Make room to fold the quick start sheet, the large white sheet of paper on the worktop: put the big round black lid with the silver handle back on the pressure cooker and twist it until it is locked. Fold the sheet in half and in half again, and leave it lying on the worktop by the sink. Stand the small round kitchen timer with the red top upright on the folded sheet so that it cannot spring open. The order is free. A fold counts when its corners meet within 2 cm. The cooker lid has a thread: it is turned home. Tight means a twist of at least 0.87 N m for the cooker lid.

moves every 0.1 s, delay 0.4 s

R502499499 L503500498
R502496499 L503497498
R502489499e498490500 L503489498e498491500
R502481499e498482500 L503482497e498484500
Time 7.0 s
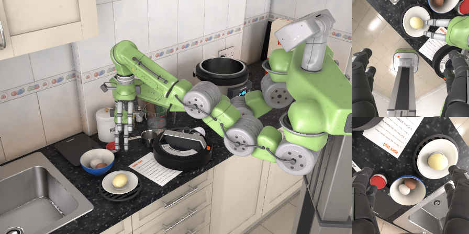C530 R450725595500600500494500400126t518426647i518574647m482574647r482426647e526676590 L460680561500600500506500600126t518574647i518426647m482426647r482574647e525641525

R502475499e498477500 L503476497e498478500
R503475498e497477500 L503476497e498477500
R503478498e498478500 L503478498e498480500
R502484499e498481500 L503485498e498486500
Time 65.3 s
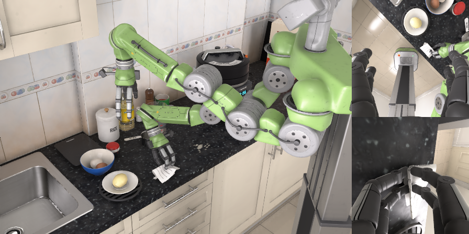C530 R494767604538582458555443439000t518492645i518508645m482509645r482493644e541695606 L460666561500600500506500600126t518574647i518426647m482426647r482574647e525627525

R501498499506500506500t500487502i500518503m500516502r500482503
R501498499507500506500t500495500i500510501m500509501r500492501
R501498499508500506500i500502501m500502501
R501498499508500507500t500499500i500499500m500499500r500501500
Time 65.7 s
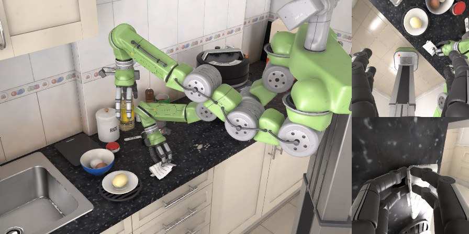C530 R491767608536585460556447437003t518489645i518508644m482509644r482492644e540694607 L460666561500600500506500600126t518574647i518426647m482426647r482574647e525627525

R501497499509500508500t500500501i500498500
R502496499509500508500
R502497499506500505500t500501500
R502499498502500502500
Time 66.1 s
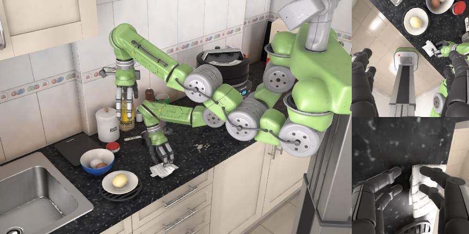C530 R491767608527591470561459432030t518478646i518524647m482524646r482477646e547699603 L460666561500600500506500600126t518574647i518426647m482426647r482574647e525627525

hold
hold
hold
R501499499
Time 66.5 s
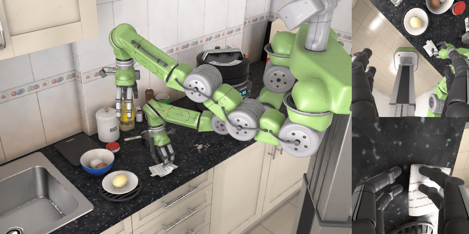C530 R490766608517597481564474428029t518478647i518522647m482523646r482478646e554704599 L460666561500600500506500600126t518574647i518426647m482426647r482574647e525627525

hold
Rt500501500i500498500m500499500r500501500
R501500499497500497500i500497500m500498500r500502500
R501501499492500493500t500505499i500492498m500492498r500508498
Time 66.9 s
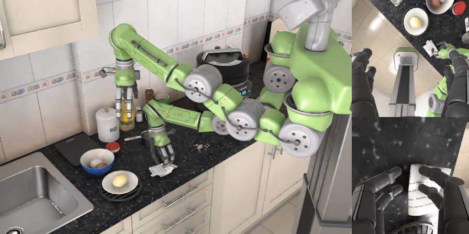C530 R490767608517597481564474428028t518478646i518522647m482522646r482478646e554704599 L460666561500600500506500600126t518574647i518426647m482426647r482574647e525627525

R500501500491500492500t500503500i500497500m500497500r500503500
R501501500491500492500t500504500i500495500m500496500r500504500
R501501499492500493500t500503501i500497501m500497501r500502501
R502500498493500494500t500504501i500496501r500503501
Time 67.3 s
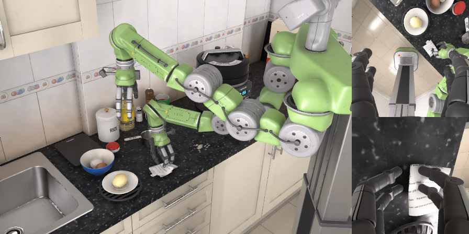C530 R490767608519596479564472428026t518479646i518521647m482522646r482478646e553704599 L460666561500600500506500600126t518574647i518426647m482426647r482574647e525627525

R503499498494500495500t500505500i500495500m500496500r500504500
R503498498495500496500t500505500i500495500m500495500r500505500
R503498498496500496500t500506500i500494500m500495500r500505500
R502498498497500497500t500505500i500494500m500495500r500505500
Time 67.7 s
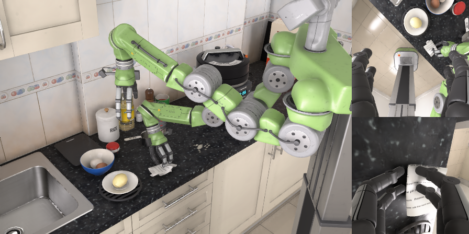C530 R490768608530589466559455434016t518483646i518516647m482517646r482483646e544698604 L460666561500600500506500600126t518574647i518426647m482426647r482574647e525627525

R501498499498500498500t500505500i500494500m500495500r500505500
Rt500506499i500493499m500495500r500505500
Rt500506500i500492499m500495500r500505500
R503498498t500507499i500491498m500494499r500506499
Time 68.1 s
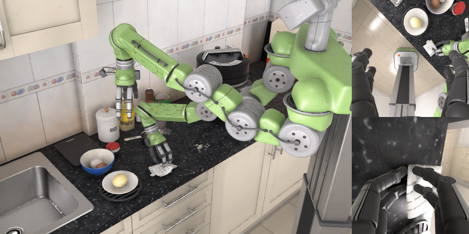C530 R491767608537583459555445438006t518489647i518511647m482513647r482487647e538693608 L460666561500600500506500600126t518574647i518426647m482426647r482574647e525627525

R504492497504500504500t500502499i500495498m500493499r500506500
R505484495508500508500m500492499r500507499
R507480493510500509500m500494499r500507499
R508479492511500509500t500509496i500486494m500489494r500509495
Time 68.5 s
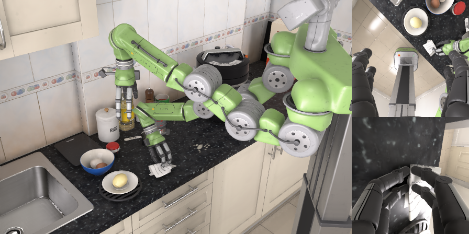C530 R491767608539582457554442439000t518493648i518509649m482509647r482492647e536691609 L460666561500600500506500600126t518574647i518426647m482426647r482574647e525627525

R509480491511500509500t500515494i500479490m500482490r500517490
R509482490511500509500t500519491i500473486m500476486r500523486
R510483489510500509500
R510483489510500509500r500523488
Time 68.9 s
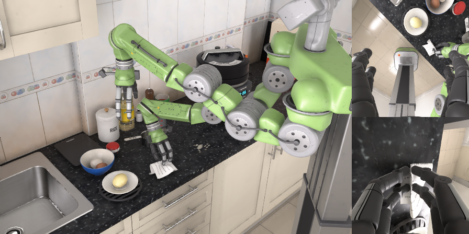C530 R492762607530589466559454434000t518492648i518509649m482509649r482493649e546696603 L460666561500600500506500600126t518574647i518426647m482426647r482574647e525627525

R507488492507499506500
hold
hold
hold
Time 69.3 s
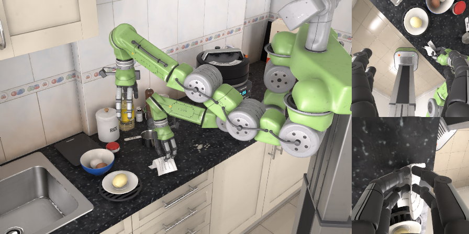C530 R495755603516597481564475427000t518493648i518509649m482508648r482493648e560700596 L460666561500600500506500600126t518574647i518426647m482426647r482574647e525627525

hold
hold
R516500483
R530501467
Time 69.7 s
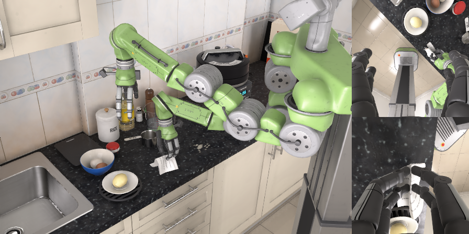C530 R497752601511599488566483427000t518493648i518509649m482508648r482493648e564701593 L460666561500600500506500600126t518574647i518426647m482426647r482574647e525627525

R535502461
R535502461
R533505463
R530511467
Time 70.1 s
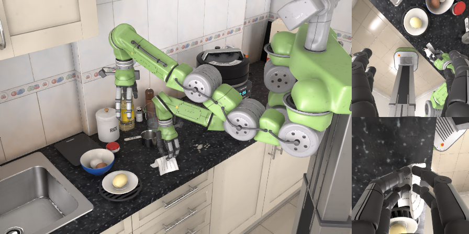C530 R499752599512599487566483427000t518493648i518509649m482508648r482493648e567702592 L459666561500600500506500600126t518574647i518426647m482426647r482574647e525627525

R519522478
R507532491
R499532500
R495526506
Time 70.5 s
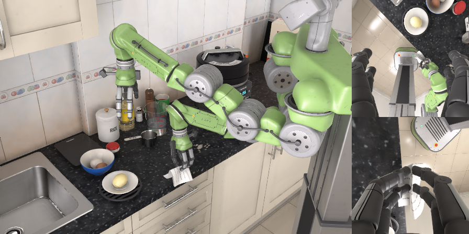C530 R513753583511599488566484427000t518493648i518508649m482508648r482493648e582706586 L460666560500600500506500600126t518574647i518426647m482426647r482574647e525627525

R491514512
R487502516
R486496516
R486496516500500500500
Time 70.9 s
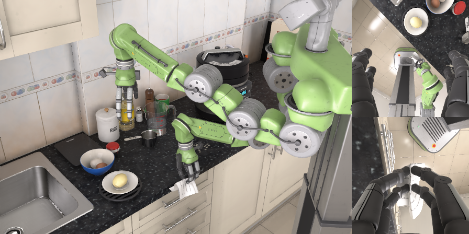C530 R518766578512599488566483427000t518493648i518509649m482508648r482493648e587713585 L460666561500600500506500600126t518574647i518426647m482426647r482574647e525627525

R483497520498500498500
R479498523496501496500
R478498524494501494500
R479498524492500493500
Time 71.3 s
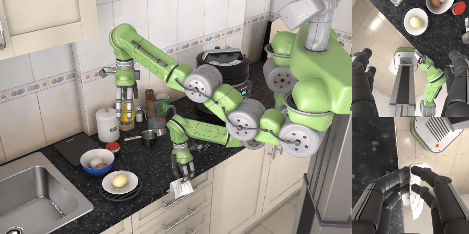C530 R512769584512598487566483427000t518493648i518509649m482508648r482493648e582714587 L460666561500600500506500600126t518574647i518426647m482426647r482574647e525627525

R479498524489500491500
R480499523488500490500
R483498520489500490500
R485497517491500492500e454467525
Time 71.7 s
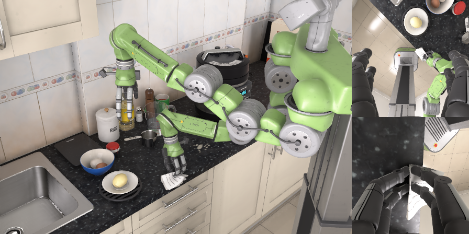C530 R503768593518596481564474428000t518493648i518509649m482508648r482493648e568710591 L460666561500600500506500600126t518574647i518426647m482426647r482574647e525627525

R487496514492500494500e459469523 Le497500500
R494496507495500496500
hold
R501497499
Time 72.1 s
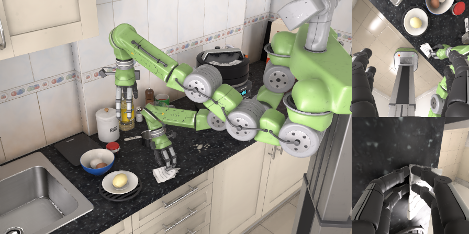C530 R495768603533587464558451435000t518494648i518509649m482508648r482493647e547699602 L460666561500600500506500600126t518574647i518426647m482426647r482574647e525627525

hold
hold
R501499499502500502500t500517491i500474486m500477488r500522488
R501500500503500503500t500510494i500482490m500485491r500514492
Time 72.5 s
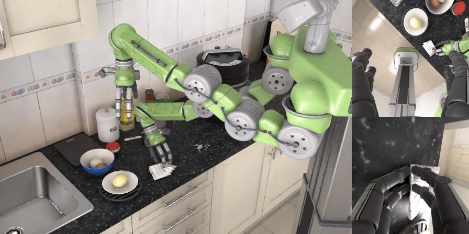C530 R491767607539581457554442439000t518494648i518509649m482508648r482493647e536690609 L459666561500600500506500600126t518574647i518426647m482426647r482574647e525627525

R502500499504500504500t500495498i500500496m500501497r500498497
R501498499505500505500t500486499i500512498m500512499r500486499
R501498499506500505500t500484500i500515499m500515500r500484500
R501498499507500506500t500487500i500515500m500516501r500484501
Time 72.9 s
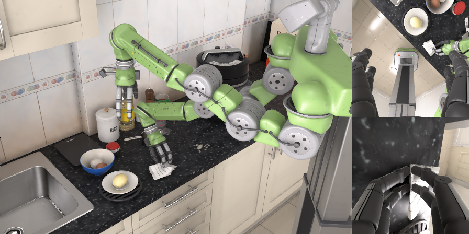C530 R491767607538583458555444438000t518494648i518509649m482508648r482493647e537691608 L460666561500600500506500600126t518574647i518426647m482426647r482574647e525627525

R502497499508500507500t500495500i500507500m500507500r500493500
R502497500508500507500i500502500m500501500r500499500
R501497499509500508500
R501497499509500508500t500501500
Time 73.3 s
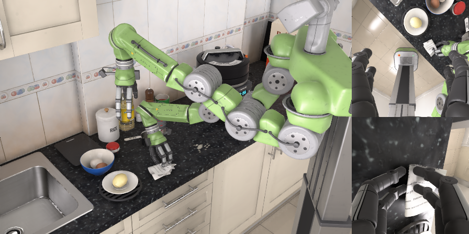C530 R490767608532588464559452435018t518482646i518516646m482516646r482484646e542695605 L460666561500600500506500600126t518574647i518426647m482426647r482574647e525627525

R502498499506500505500i500499500
hold
hold
hold
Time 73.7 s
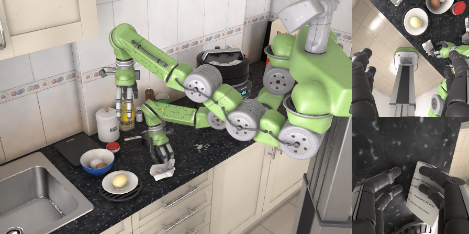C530 R490767608521595476563468429030t518477646i518523646m482523647r482477646e551700600 L460666561500600500506500600126t518574647i518426647m482426647r482574647e525627525

R492484507505500504500t500494500i500506500m500506500r500494500
R484469515510500509500t500488500i500512500m500512500r500488500
R480463514512500511500t500485500i500515500m500515500r500485500
R477463510511500510500t500499500i500502500m500502500r500498500
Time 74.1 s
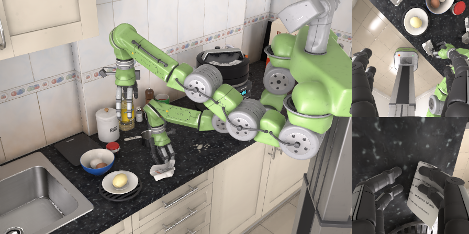C530 R490766608517597481564475428028t518478646i518522646m482522647r482478646e554702599 L460666561500600500506500600126t518574647i518426647m482426647r482574647e525627525

R471466508507502509500t500499500i500503500m500503500r500498500
R466471510504503510500t500495500i500506500m500506500r500494500
R463476512501504510500t500490500i500510500m500510500r500490500
R461478513500505510500
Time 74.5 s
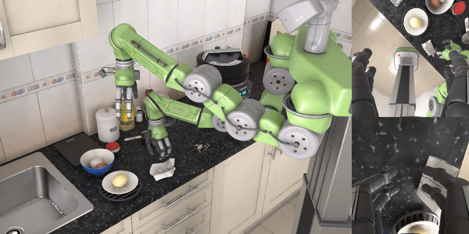C530 R484756614506600493566491426048t518468646i518531646m482531647r482469646e555700598 L460666561500600500506500600126t518574647i518426647m482426647r482574647e525627525

R462478512500505510500
R463478511499505510500
R463479512499505510500
R462479512499504511500
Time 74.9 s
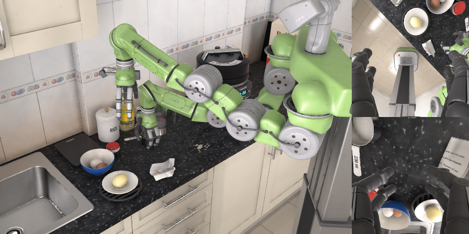C530 R468743619492600500563505423059t518462647i518537647m482537647r482463646e547695599 L460666561500600500506500600126t518574647i518426647m482426647r482574647e525627525

R462479512498504511500
R464480511498504510500
R479487506499503506500
hold
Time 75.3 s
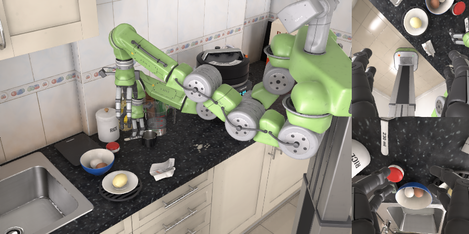C530 R450734625478598500556512418067t518459646i518542646m482542647r482459646e537688603 L460666561500600500506500600126t518574647i518426647m482426647r482574647e525627525

R502499499
hold
hold
R502504499 L503504497
